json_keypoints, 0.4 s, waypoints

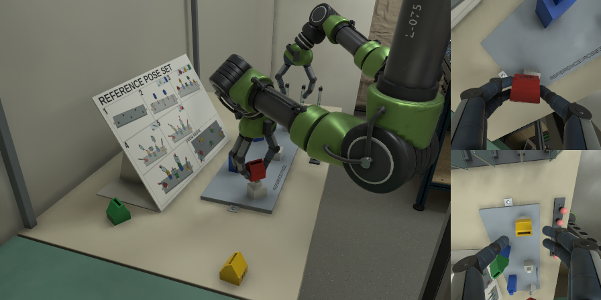R 403 -402 138, -3 13 -99, -99 -12 1, 54, tips 0 -36 145, 12 35 146, -12 35 146. L 365 25 90, 3 4 -100, -57 -82 -5, 34, tips 0 25 145, 12 -26 146, -12 -26 146. Base. Camera 81 751 550, 39 -79 -47, -90 -44 0
{"right": {"points": [406.0, -417.1, 257.2, 439.5, -397.4, 137.8, 366.1, -406.3, 138.7], "thumb": [0.0, -36.2, 145.0], "index": [11.5, 34.8, 146.4], "middle": [-11.5, 34.7, 146.4]}, "left": {"points": [361.6, 20.8, 210.3, 349.6, 3.0, 89.2, 380.6, 47.7, 91.7], "thumb": [0.0, 25.4, 144.6], "index": [11.5, -26.2, 146.2], "middle": [-11.5, -26.1, 146.4]}, "base": [0.0, 0.0, 0.000]}

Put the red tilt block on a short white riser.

{"right": {"points": [406.1, -417.0, 257.2, 439.9, -397.3, 137.8, 365.8, -406.2, 138.7], "thumb": [0.0, -36.5, 145.1], "index": [11.5, 35.5, 146.4], "middle": [-11.5, 35.4, 146.5]}, "left": {"points": [356.4, 13.8, 204.9, 346.9, 2.0, 84.2, 371.3, 33.1, 85.8], "thumb": [0.0, 8.7, 139.5], "index": [11.5, -13.2, 142.3], "middle": [-11.5, -12.1, 142.4]}}
